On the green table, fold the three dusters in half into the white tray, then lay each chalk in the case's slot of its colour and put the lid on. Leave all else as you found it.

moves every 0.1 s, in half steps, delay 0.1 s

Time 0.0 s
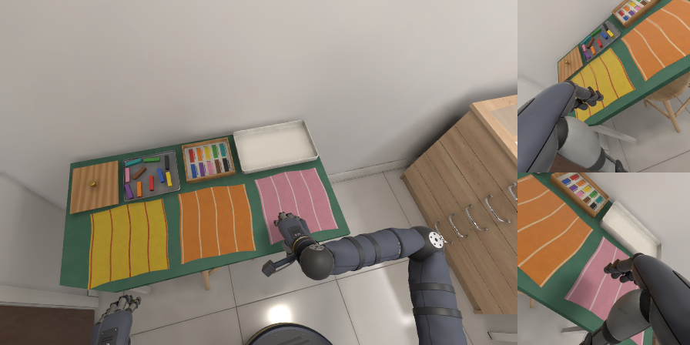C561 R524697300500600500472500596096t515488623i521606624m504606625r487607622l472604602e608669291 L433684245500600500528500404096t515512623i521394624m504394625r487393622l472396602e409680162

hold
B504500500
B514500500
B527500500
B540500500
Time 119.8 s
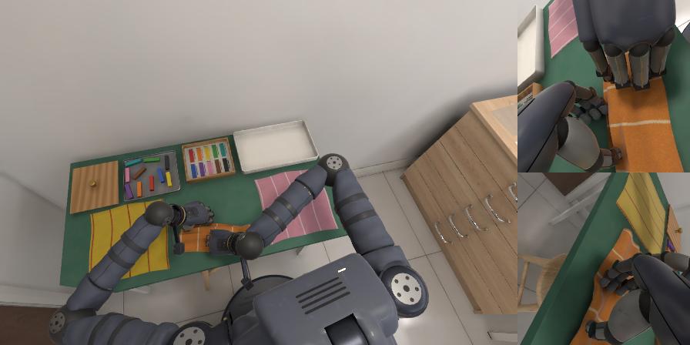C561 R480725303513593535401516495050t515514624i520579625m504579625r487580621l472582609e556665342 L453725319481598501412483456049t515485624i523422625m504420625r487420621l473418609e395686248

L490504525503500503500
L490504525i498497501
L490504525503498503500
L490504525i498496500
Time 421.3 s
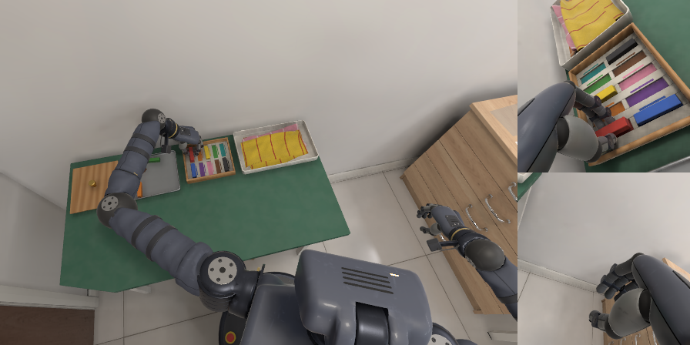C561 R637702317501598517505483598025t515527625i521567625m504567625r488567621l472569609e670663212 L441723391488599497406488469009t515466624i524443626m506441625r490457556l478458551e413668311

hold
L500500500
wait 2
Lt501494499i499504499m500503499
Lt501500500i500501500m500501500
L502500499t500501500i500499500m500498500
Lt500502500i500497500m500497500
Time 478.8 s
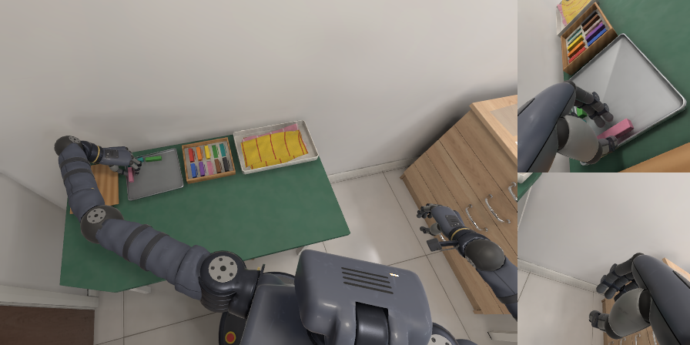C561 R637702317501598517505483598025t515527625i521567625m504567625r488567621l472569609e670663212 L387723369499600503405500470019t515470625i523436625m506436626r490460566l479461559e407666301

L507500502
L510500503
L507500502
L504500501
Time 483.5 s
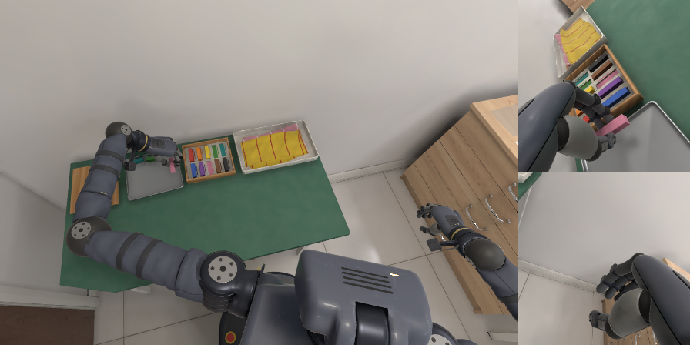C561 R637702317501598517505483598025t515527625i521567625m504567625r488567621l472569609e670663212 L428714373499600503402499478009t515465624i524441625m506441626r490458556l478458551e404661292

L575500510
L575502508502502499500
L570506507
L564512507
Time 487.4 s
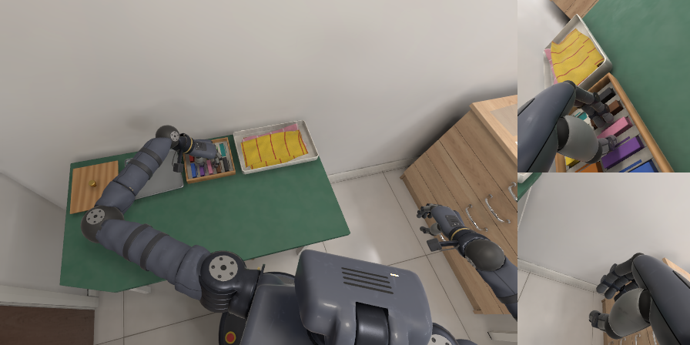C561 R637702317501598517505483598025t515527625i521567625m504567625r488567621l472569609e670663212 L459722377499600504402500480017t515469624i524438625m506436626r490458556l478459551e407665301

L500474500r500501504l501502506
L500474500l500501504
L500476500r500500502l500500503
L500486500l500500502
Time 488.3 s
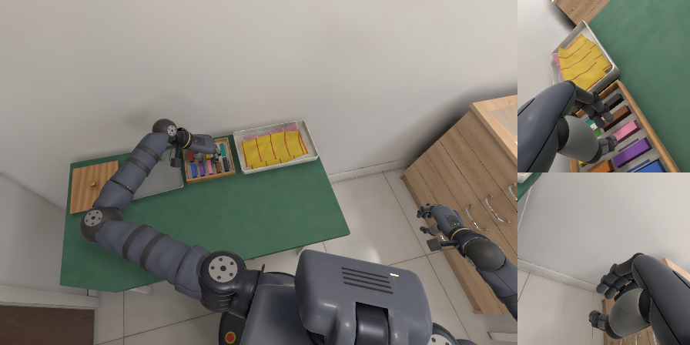C561 R637702317501598517505483598025t515527625i521567625m504567625r488567621l472569609e670663212 L459715377499600504402500480017t515469624i524437625m506437626r490459565l479461559e407665301

L490500501500492500500
L484500501499488498500
L479498501499486498500
L473498501500482500500
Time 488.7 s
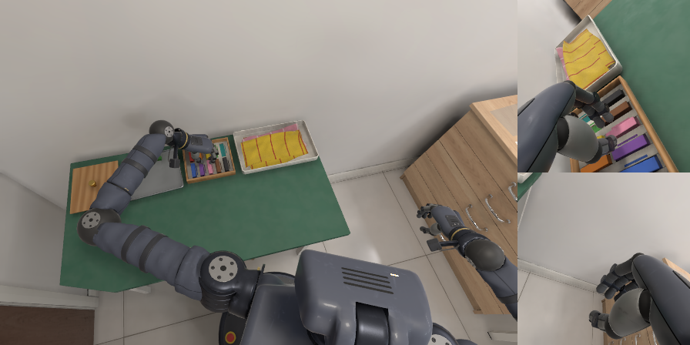C561 R637702317501598517505483598025t515527625i521567625m504567625r488567621l472569609e670663212 L456715377499600503404500473017t515469624i524437625m506437626r490459565l479461559e407664299

L468498500500476500500t500501500m500499500
L463498502500472500500
L456498502500468500500i500499501
L453498504500466500500
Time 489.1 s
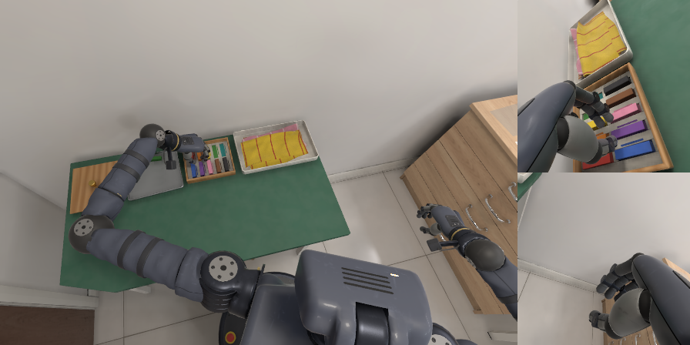C561 R637702317501598517505483598025t515527625i521567625m504567625r488567621l472569609e670663212 L449714378499600503411500455018t515470624i524437625m506436626r490459565l479461559e405662294

L453498504500464500500e491494469
L450500503500464500500e491494467
L452500502500464500500e493490468
L453500504500462500500e495488472
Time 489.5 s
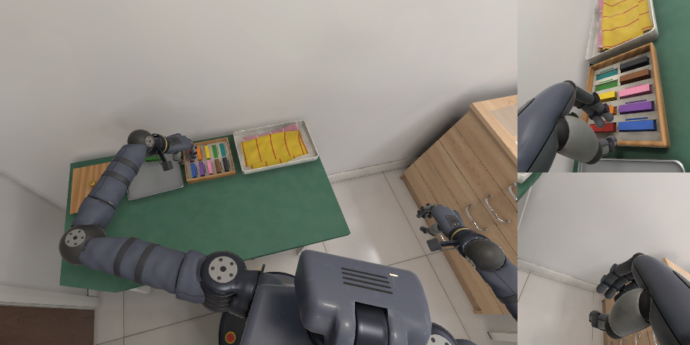C561 R637702317501598517505483598025t515527625i521567625m504567625r488567621l472569609e670663212 L438714379498600502426500432019t515470624i524436626m506436626r490459565l479461559e403660287

L453502504500462500500e495492474
L453500504500464500500
L453502504500464500500
L453502504500462500500
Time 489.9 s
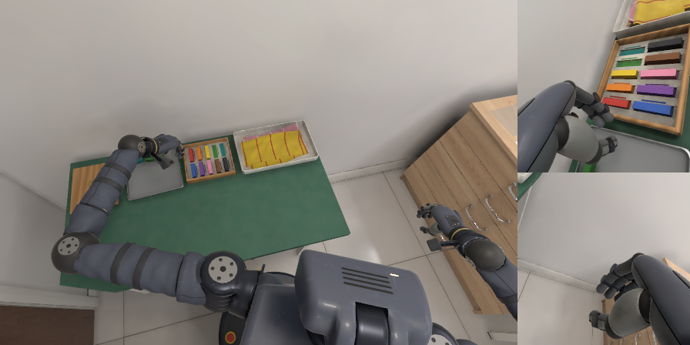C561 R637702317501598517505483598025t515527625i521567625m504567625r488567621l472569609e670663212 L427715379498600501448500414019t515470624i524436626m506436626r490459565l479461559e402658282

L453500504500464500500
L452500502500464500500
L452500502500462500500
L453502504500462500500
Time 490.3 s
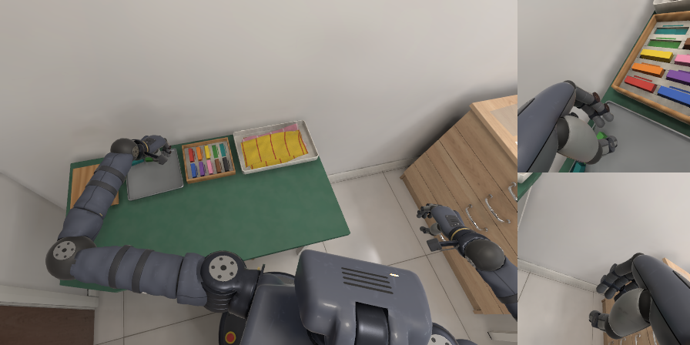C561 R637702317501598517505483598025t515527625i521567625m504567625r488567621l472569609e670663212 L417715380499600501475500403019t515470624i524436626m506436626r490459565l479461559e402655279

L453502504500464500500
L453502504500464500500
L453500504500464500500
L453500504500462500500
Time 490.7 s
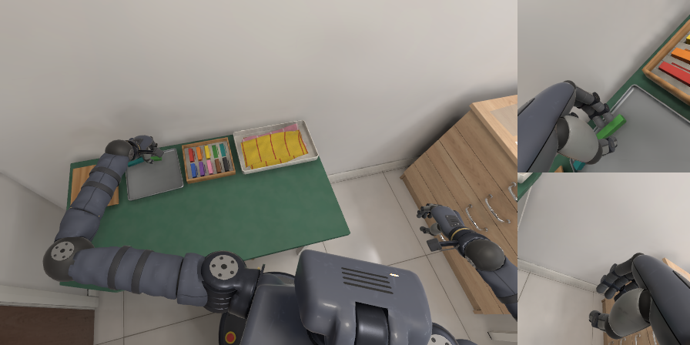C561 R637702317501598517505483598025t515527625i521567625m504567625r488567621l472569609e670663212 L406715381499600500503500400019t515470624i524436626m506436626r490459565l479461559e402654278

L454502501500464500500
L454506503500466500500
L454508503500468500500
L454516503500472500500
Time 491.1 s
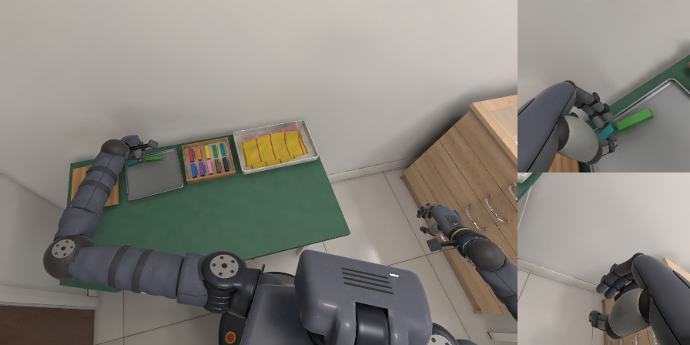C561 R637702317501598517505483598025t515527625i521567625m504567625r488567621l472569609e670663212 L396716381500600500530500405019t515470624i524436626m506436626r490459565l479461559e402653279

L456520502500478500500
L467522503500484500500
L479522501500490500500
L489520500
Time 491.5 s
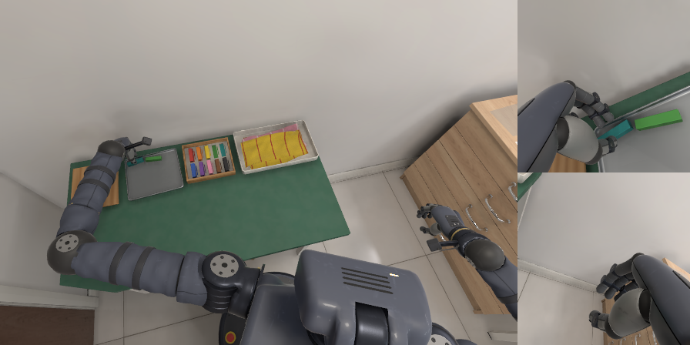C561 R637702317501598517505483598025t515527625i521567625m504567625r488567621l472569609e670663212 L387721382500600500544500410019t515470624i524436626m506436626r490459565l479461559e402654281

L497514499501498502500
L502508499
hold
hold
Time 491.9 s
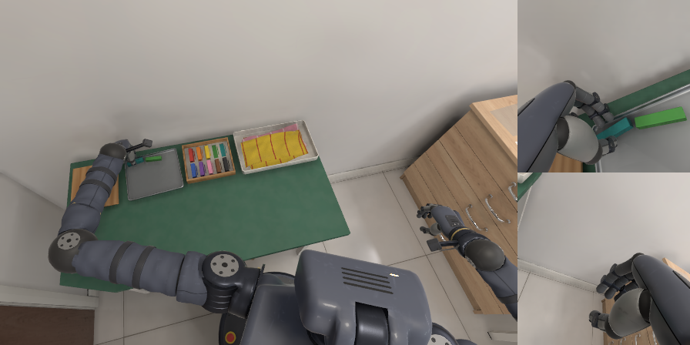C561 R637702317501598517505483598025t515527625i521567625m504567625r488567621l472569609e670663212 L387723382500600500546500411019t515470624i524436626m506436626r490459565l479461559e402655282

L500500500
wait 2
L501500497
L502500495
L504500492
L504500492
L504500492
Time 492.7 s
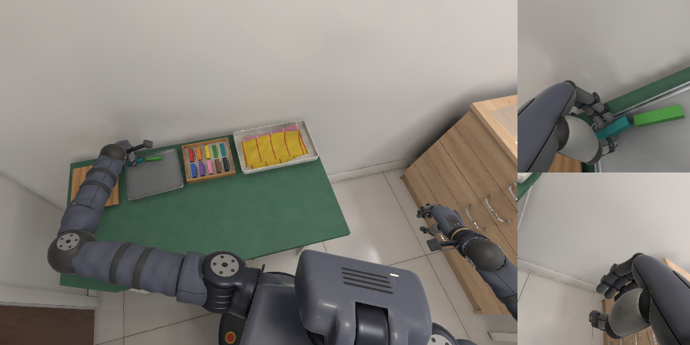C561 R637702317501598517505483598025t515527625i521567625m504567625r488567621l472569609e670663212 L387723381500600500546500411019t515470624i524436626m506436626r490459565l479461559e402654282

L503500490
L504500492
hold
L502500499
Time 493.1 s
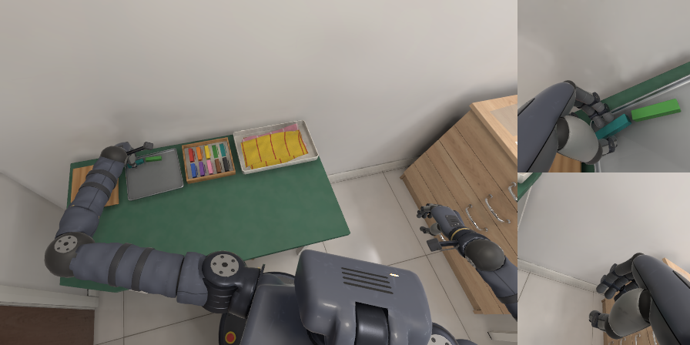C561 R637702317501598517505483598025t515527625i521567625m504567625r488567621l472569609e670663212 L388723379500600500546500411019t515470624i524436626m506436626r490459565l479461559e402653280

hold
hold
L498498501
L497500503
L499502503500498500500
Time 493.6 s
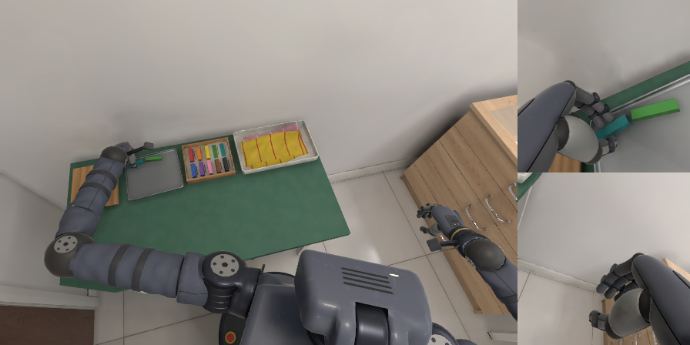C561 R637702317501598517505483598025t515527625i521567625m504567625r488567621l472569609e670663212 L388723379500600500546500411019t515470624i524436626m506436626r490459565l479461559e402653280

L501506502
L501506502
L500506500
L500506500
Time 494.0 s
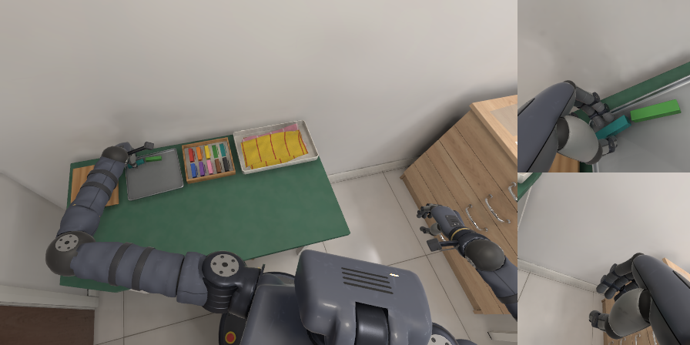C561 R637702317501598517505483598025t515527625i521567625m504567625r488567621l472569609e670663212 L388724380500600500546500411019t515470624i524436626m506436626r490459565l479461559e402653281

hold
hold
hold
Lt500494500i500507500m500506500
hold
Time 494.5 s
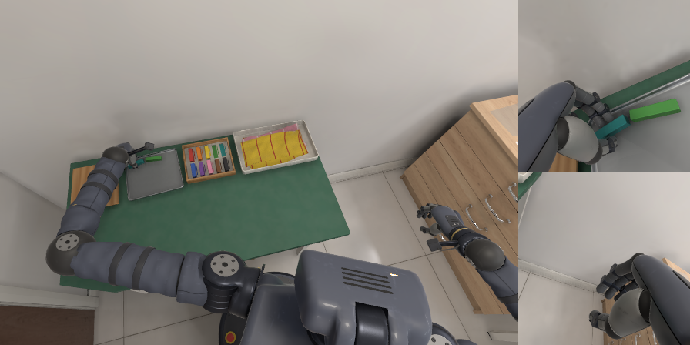C561 R637702317501598517505483598025t515527625i521567625m504567625r488567621l472569609e670663212 L388725380500600500546500411018t515470624i524436626m506436626r490459565l479461559e402654281

Li500508499m500506499
Lt500498499i500503499m500502499
Lt501493497i499504498m500503498
Lt502488496i499505498m500504498r500500497l500500497
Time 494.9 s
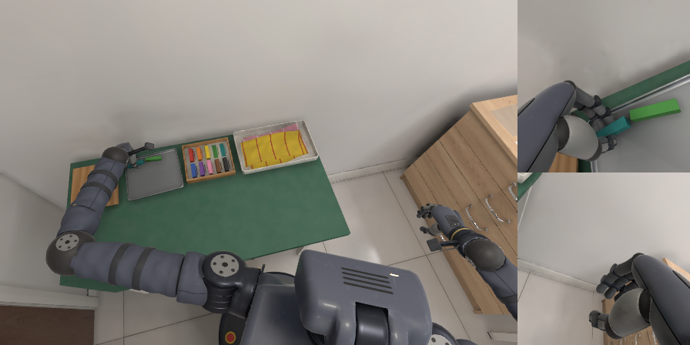C561 R637702317501598517505483598025t515527625i521567625m504567625r488567621l472569609e670663212 L388725380500600500546500411011t514468625i524442626m506441626r490459565l479461559e402654281

Lt502486496i499506498m500505498
Lr500500497l501500497
Lm500506498r500500497l501499498
Li498507498l501499498
Lt501488497m499506497r500500497l500500498
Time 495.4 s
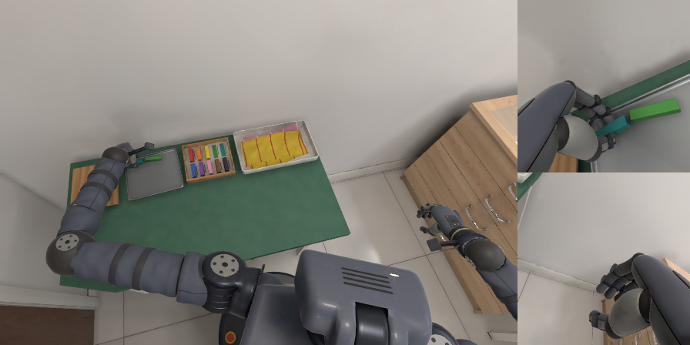C561 R637702317501598517505483598025t515527625i521567625m504567625r488567621l472569609e670663212 L388725380500600500546500411009t515466624i525442626m506441626r490460562l479461556e402654281

Ll500500498
Lr500499497l500500498
L500496500
L500488500t502488496l500499498
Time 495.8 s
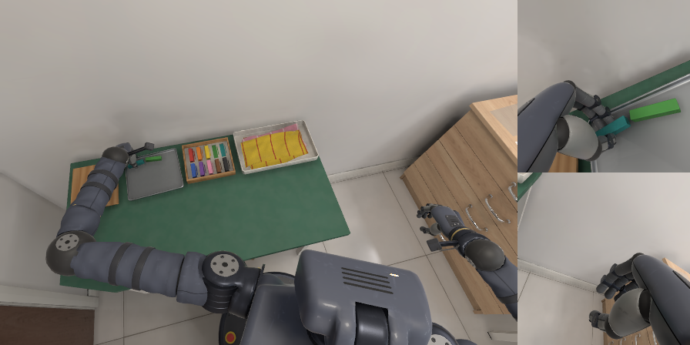C561 R637702317501598517505483598025t515527625i521567625m504567625r488567621l472569609e670663212 L388725380500600500546500411009t515466625i524442626m506441625r491459559l479460553e402654281

L502478499r499499498e498504494
L507472502500502500500
L516472503502508499500
L529478505502518499500
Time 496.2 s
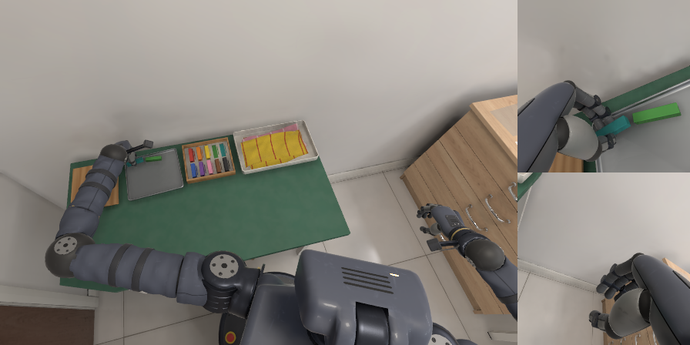C561 R637702317501598517505483598025t515527625i521567625m504567625r488567621l472569609e670663212 L388721380500600500546500411009t515466624i524442626m506441625r490458556l479459551e402654280

L541482509503528497500
L550482510503532497500
L553482511506534498500
L555484513506536498500
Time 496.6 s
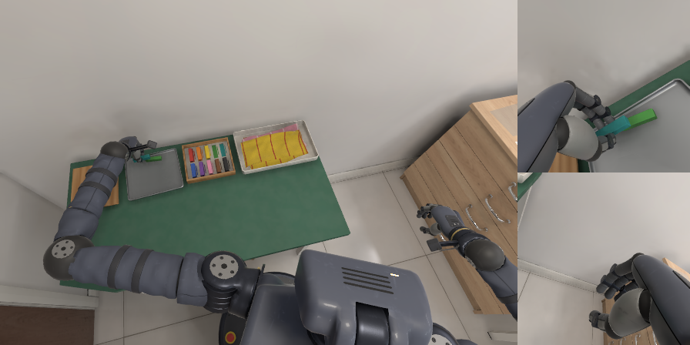C561 R637702317501598517505483598025t515527625i521567625m504567625r488567621l472569609e670663212 L397717382501600502528502404009t515466624i524442626m506441625r490458556l479459551e402653278

L557488512505536496500
L555494513505536496500
L553500513506538498500
L555502513506538498500
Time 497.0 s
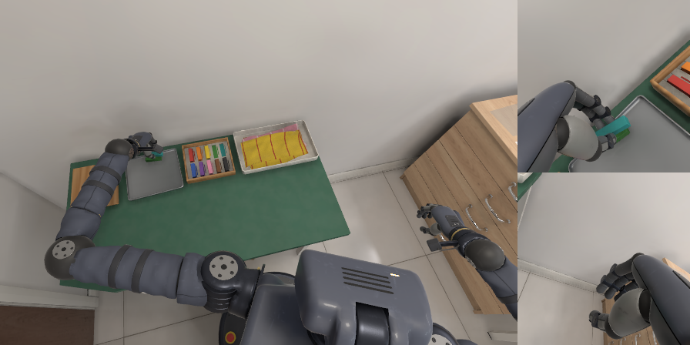C561 R637702317501598517505483598025t515527625i521567625m504567625r488567621l472569609e670663212 L409714385504600506501506400009t515466624i524442626m506441625r490458556l479459551e402655279

L555500511503536497500
L553498511503536497500
L553500513505538496500
L553500511506536498500
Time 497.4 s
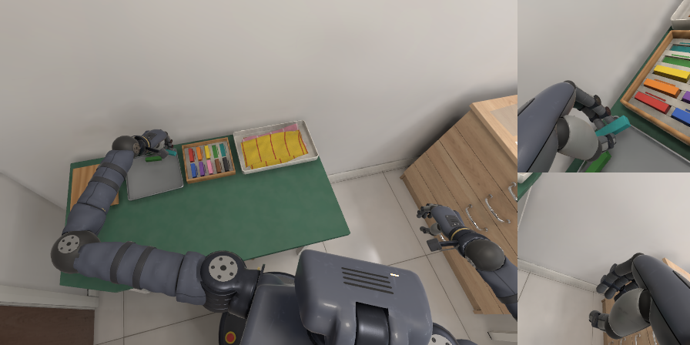C561 R637702317501598517505483598025t515527625i521567625m504567625r488567621l472569609e670663212 L422714387507599507473509404009t515466624i524442626m506441625r490458556l479459551e402657283

L553500511506536498500
L553500511505538496500
L553500513505538496500
L553502513506536498500
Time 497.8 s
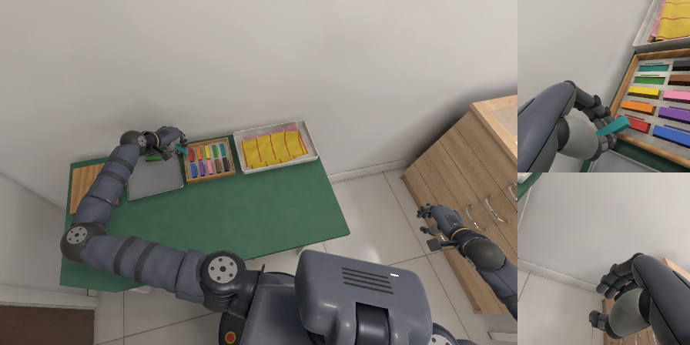C561 R637702317501598517505483598025t515527625i521567625m504567625r488567621l472569609e670663212 L433714390512599509447514416009t515466624i524442626m506441625r490458556l479459551e403660289

L553500511506536498500
L553498511504536499500t501488496m500505498r500499500l500499500
L553500513503536497500
L553502513505536496500
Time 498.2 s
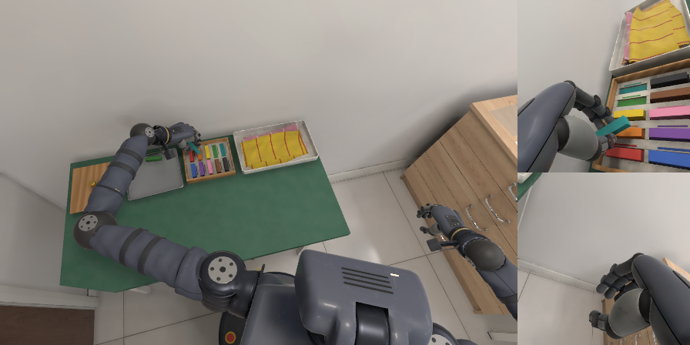C561 R637702317501598517505483598025t515527625i521567625m504567625r488567621l472569609e670663212 L446714393515598509426517435009t515466624i524442626m506441625r490458556l478459551e406664298

L555504513506536498500
L558506514504534499500
L558512514504528499500
L555516513504524499500
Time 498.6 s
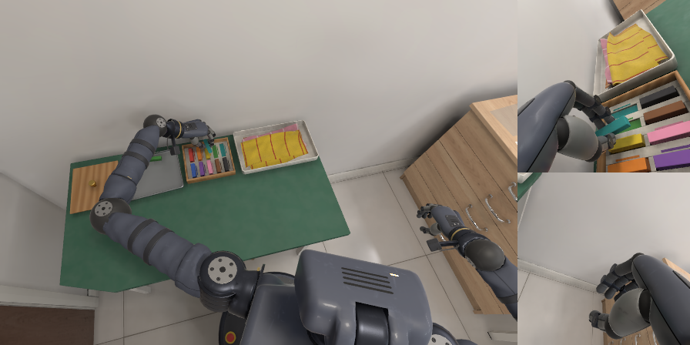C561 R637702317501598517505483598025t515527625i521567625m504567625r488567621l472569609e670663212 L458715396519598507412521458009t515466624i524442626m506441625r490457556l478458551e411668308

L544518510501520497500
L532520506501514497500
L518520504502508499500
L507518502
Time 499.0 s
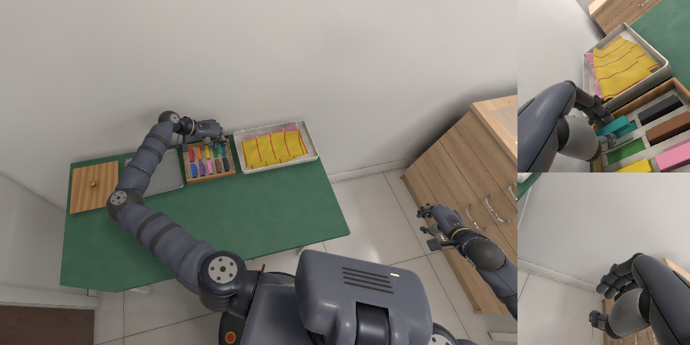C561 R637702317501598517505483598025t515527625i521567625m504567625r488567621l472569609e670663212 L468719398522597506407523472009t515466624i524442626m506441625r490457556l478458551e416671316

L500512500
Le499490503
L500500500
hold
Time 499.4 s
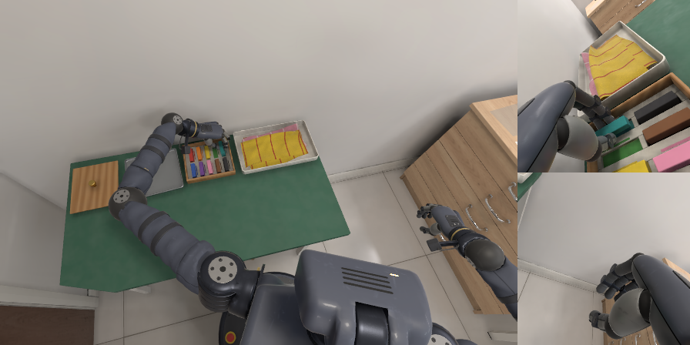C561 R637703317501598517505483598025t515527625i521567625m504567625r488567621l472569609e670663212 L469722398522597506406523474009t515466624i524442626m506441625r490457556l478458551e417671317

hold
hold
hold
L501500497
hold
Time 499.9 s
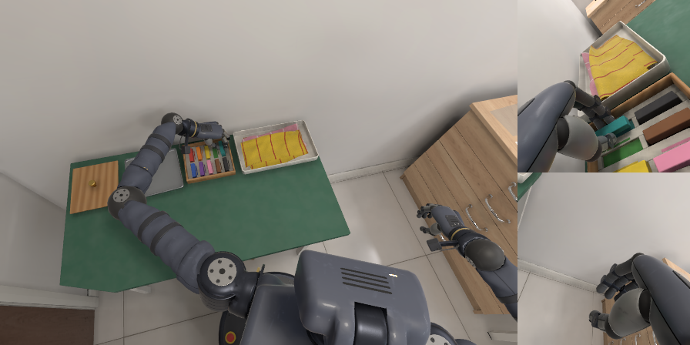C561 R637702317501598517505483598025t515527625i521567625m504567625r488567621l472569609e670664212 L469722398522597506406523474009t515466624i524442626m506441625r490457556l478458551e417671317

L501502497
L499504498
L500506500
L500506500
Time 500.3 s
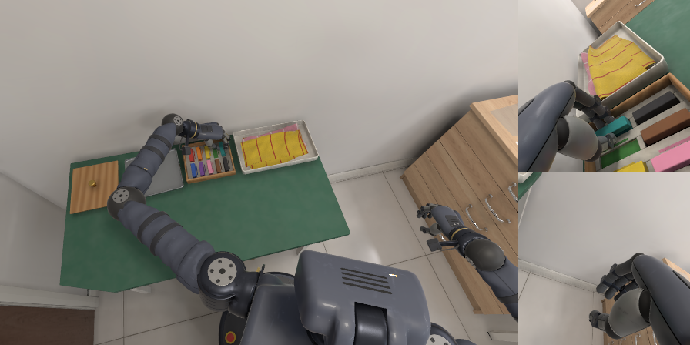C561 R637702317501598517505483598025t515527625i521567625m504567625r488567621l472569609e670664212 L469723398522597506406523474009t515466624i524442626m506441625r490457556l478458551e416671316

L500506500
L500504500
hold
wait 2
L501504502t501491498i499506498m500504499
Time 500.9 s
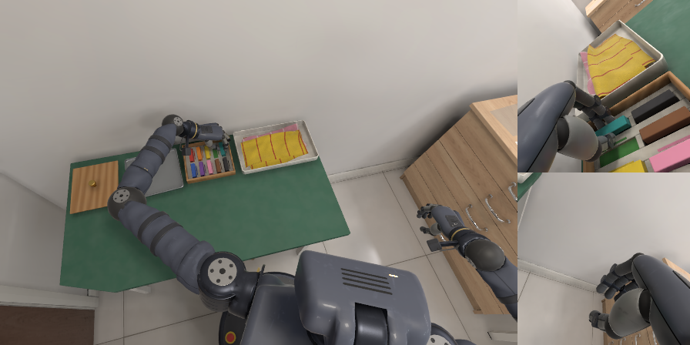C561 R637702317501598517505483598025t515527625i521567625m504567625r488567621l472569609e670664212 L469723398522597506406523473009t515466624i524442626m506441626r490457556l478458551e417671316

Lt500497499i500502499m500501499
Lt500501500i500499500m500499500
Lt500502500i500498500m500498500
Lt500504500i499497500m500497500
hold
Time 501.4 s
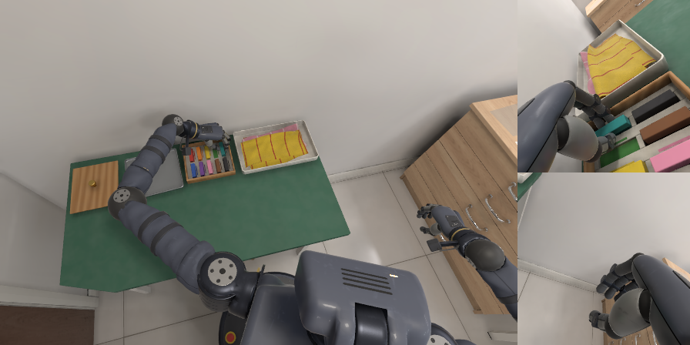C561 R637702317501598517505483598025t515527625i521567625m504567625r488567621l472569609e670664212 L469723398522597506406523473012t515466624i524439626m506439626r490457556l478458551e417671317

hold
L500502500t499504501
Lt499505501m500497500
Lt499505501
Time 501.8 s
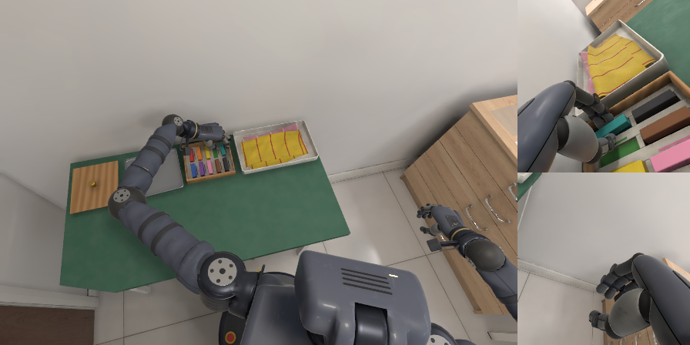C561 R637702317501598517505483598025t515527625i521567625m504567625r488567621l472569609e670664212 L469723398522597506406523473014t515467624i523438626m506438625r490457556l478458551e417671317

Lt499506501
L498502501m500497501
L498500501
L498498501t499505501
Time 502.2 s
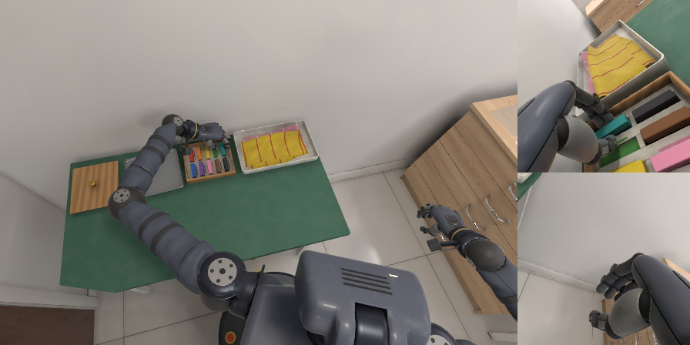C561 R637702317501598517505483598025t515527625i521567625m504567625r488567621l472569609e670664212 L469723398522597506406523473017t515469624i523437626m506436625r490457556l478458551e417671317

L500494500
L500488500m500500501
L500482500t500498500i500498500m500502500r500501502l500501501
L500476500t501496500i500499500r500501504l500500503
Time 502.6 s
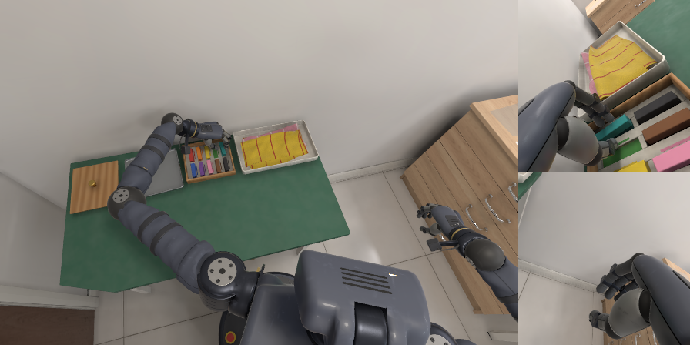C561 R637702317501598517505483598025t515527625i521567625m504567625r488567621l472569609e670664212 L469721398522597506406523473022t514473625i523437626m506435626r490457556l478458551e417671316

L499474498i500500499l500501504
L499474498r500501506
L500476500r500501505l501503504
L500486500r500501505l501502503
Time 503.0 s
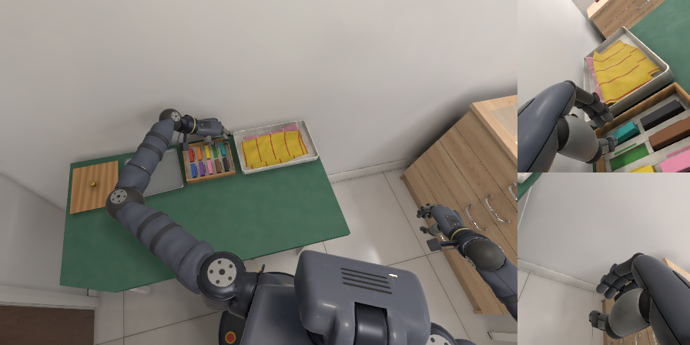C561 R637702317501598517505483598025t515527625i521567625m504567625r488567621l472569609e670664212 L469716398522597506406523473017t515469625i523437625m506437626r490459562l478459555e416670316

Lr500500502l501501503
Lr500500501
Lr500500501
Ll500500501
L501504504500502500500
L501510508
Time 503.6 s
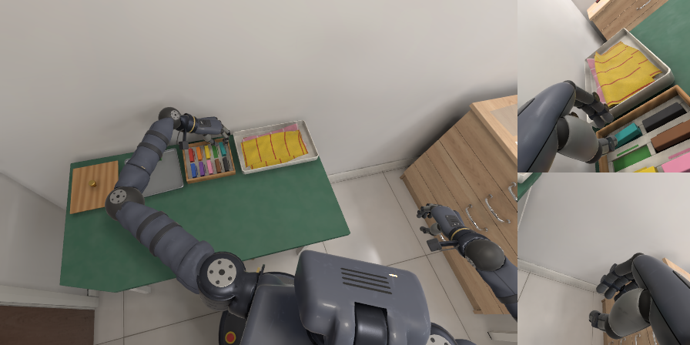C561 R637702317501598517505483598025t515527625i521567625m504567625r488567621l472569609e670664212 L469715398522597506406523474017t515469625i523437625m506437626r490460566l479461559e416669316

L501516510500502500500
L501518508501504502500
L500520506
L499520504
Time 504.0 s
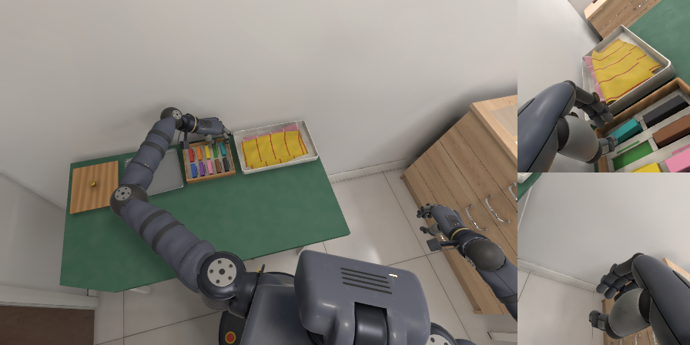C561 R637702317501598517505483598025t515527625i521567625m504567625r488567621l472569609e670664212 L469718400521598505405522476017t515469625i523437625m506437626r490460566l479461560e418671318

L499516503
L500514500
L500510500
L500506500
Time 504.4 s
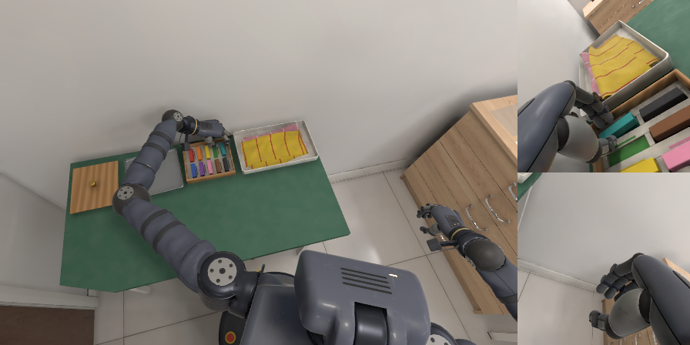C561 R637702317501598517505483598025t515527625i521567625m504567625r488567621l472569609e670664212 L469722400521598505405522476017t515469625i523437625m506437626r490460566l479461560e419672319

L500504500
hold
hold
L502500499499502503500
L503500501498502507500t500495500i500503501m500505500
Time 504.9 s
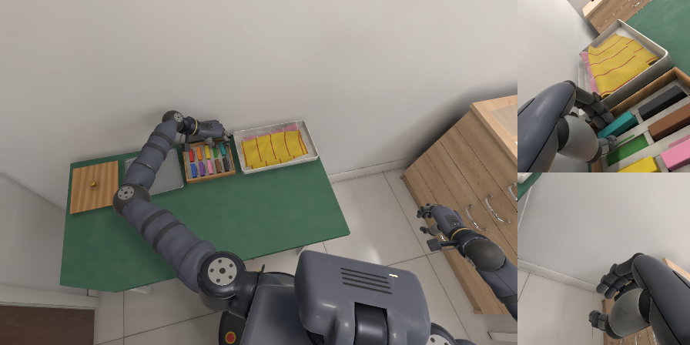C561 R637702317501598517505483598025t515527625i521567625m504567625r488567621l472569609e670664212 L469723400521598505405522476017t515469625i523437625m506437626r490460566l479461560e419672319

L503500501t500494500i500504500m500505500
Lt500494500i500505500m500505500
Lt500498499i500502499m500501499
Lt501494498i500503499m500502499r500500498l500500499
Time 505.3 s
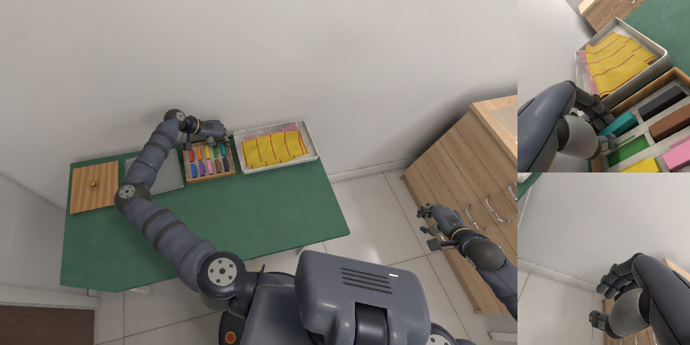C561 R637702317501598517505483598025t515527625i521567625m504567625r488567621l472569609e670664212 L469723400518598505405519477011t515467625i523440626m506441626r490460566l479461560e419672320

Li500502499r500500497l501500498
Lt501493498i500503499m500503499l501500497
Lr500500497
hold
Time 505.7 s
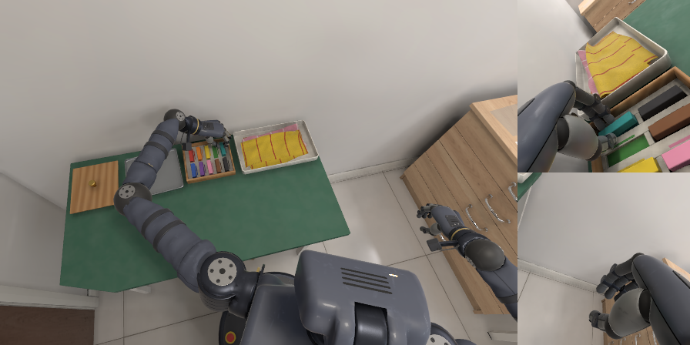C561 R637702317501598517505483598025t515527625i521567625m504567625r488567621l472569609e670664212 L469723400518598505405519477011t515466625i524440625m506441626r490460564l479461558e419672320

Lr500499498l500499499
hold
hold
L500500500500502500500r500500499l500499499
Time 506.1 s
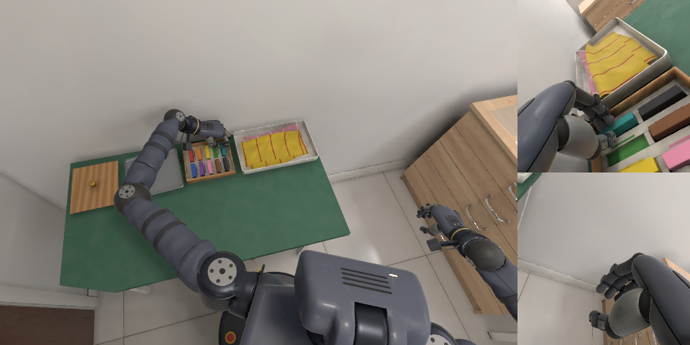C561 R637702317501598517505483598025t515527625i521567625m504567625r488567621l472569609e670664212 L469723400518598505405519477006t515463624i524442625m506442625r490459561l479460556e419672320

L500502500t500498500m500503499
L499502498
L499504498
L500506500
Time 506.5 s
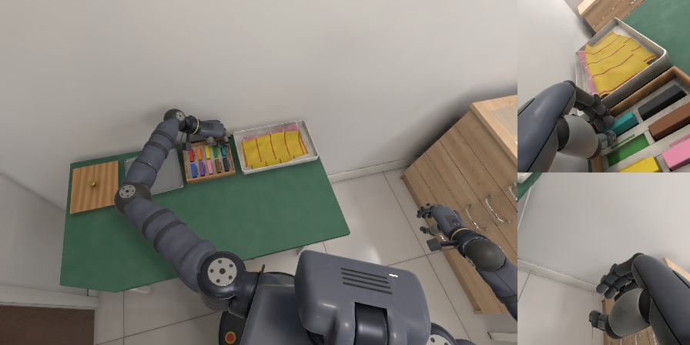C561 R637702317501598517505483598025t515527625i521567625m504567625r488567621l472569609e670664212 L469723400518598504404519477005t515462624i524443625m506442626r490459561l479459555e420672320

hold
hold
L497502499m500501499
L497500499t500499500m500500501
